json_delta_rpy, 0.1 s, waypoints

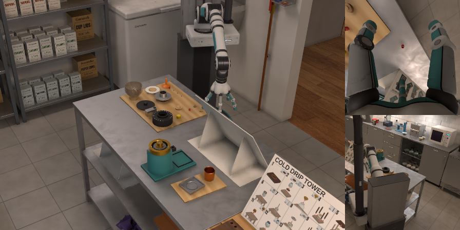R 771 -70 871, 0 0 -100, 91 40 0, 158, tips 0 -90 147, 86 -28 147, 53 72 147, -53 72 147, -86 -28 147. Base. Camera 2788 -668 2146, -83 14 -54, 16 99 1

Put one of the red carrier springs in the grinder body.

{"arm": {"position": {"x": 0.1, "y": 0.6, "z": -3.5}, "rotation": {"roll": -0.7, "pitch": -0.4, "yaw": 0.0}, "grip": 0.98, "thumb": {"thumb_x": 0.0, "thumb_y": 9.1, "thumb_z": 0.0}, "index": {"index_x": -5.5, "index_y": 1.5, "index_z": 0.0}, "middle": {"middle_x": -3.0, "middle_y": -3.5, "middle_z": 0.0}, "ring": {"ring_x": 3.0, "ring_y": -3.5, "ring_z": 0.0}, "little": {"little_x": 5.5, "little_y": 1.5, "little_z": 0.0}}, "base": {"forward": 0.5, "left": 0.3, "turn_left": -0.1}}
